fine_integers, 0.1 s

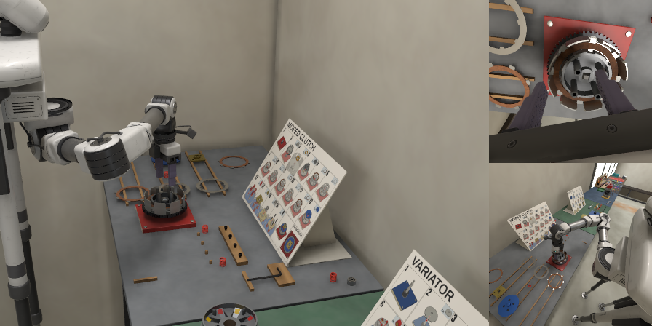R 556 -24 121, 1 0 -100, 33 -94 0, 63. Base. Camera 270 -1681 903, 28 87 -40, 95 -30 3
55639,-2415,12093,30943,5290,96,6277,0,0,0

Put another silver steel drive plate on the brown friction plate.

57794,3275,11231,31144,3924,91,4977,6,1,1
